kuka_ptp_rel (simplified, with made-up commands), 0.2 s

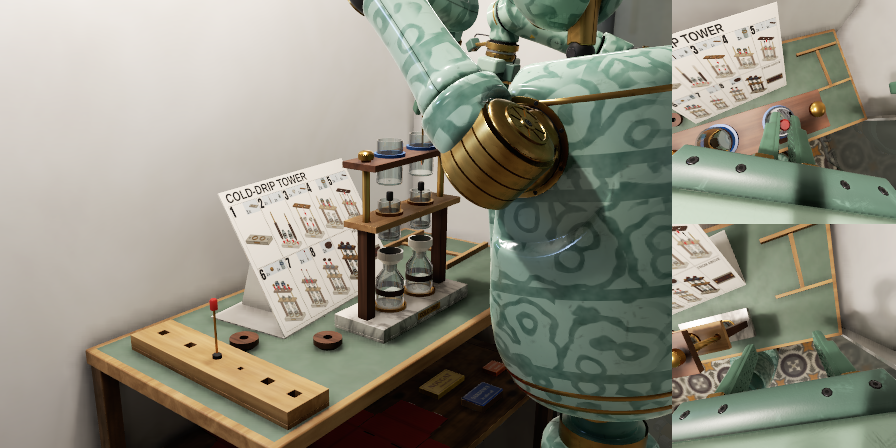R joints 130 76 -96 105 145 -129 76, 443 -424 378, 18 0 -98, -1 -100 0, 71. L joints 142 -8 -102 83 129 -73 82, 450 -171 414, 44 -27 -86, -51 -86 1, 11. Torso joints 301. Base. Camera -297 960 564, 63 -73 -27, -76 -65 -2

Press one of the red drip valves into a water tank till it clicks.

L: PTP_REL {A1 -0.21, A2 -0.04, A3 -0.07, A4 -0.19, A5 -0.13, A6 0.03, A7 -0.15}
L: GRIP(0.1)
